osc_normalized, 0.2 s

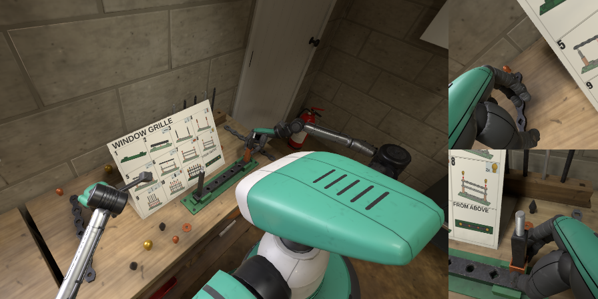R 439 -337 104, 2 54 -84, 100 -8 -3, 16, tips 15 30 124, 24 60 125, 7 62 125, -10 43 56, -22 42 51. L 524 233 154, 1 -1 -100, -100 1 -1, 40, tips 15 -20 124, 24 -74 126, 6 -74 126, -10 -40 66, -21 -39 60. Base. Camera 98 321 815, 41 -57 -71, -71 -69 15

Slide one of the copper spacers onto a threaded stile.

[0.000, 0.000, 0.000, 0.000, 0.000, 0.000, 0.95, -0.028, -0.094, 0.029, 0.011, 0.054, 0.021, 0.007, 0.026, 0.016, 0.000, 0.000, 0.000, 0.000, 0.000, 0.000, 0.084, -0.008, -0.001, -0.111, 0.011, 0.000, 0.18, 0.000, 0.000, 0.000, 0.000, 0.000, 0.000, 0.000, 0.000, 0.000, 0.000, 0.000, 0.000, 0.000, 0.000, 0.000, 0.000, 0.000, 0.000]
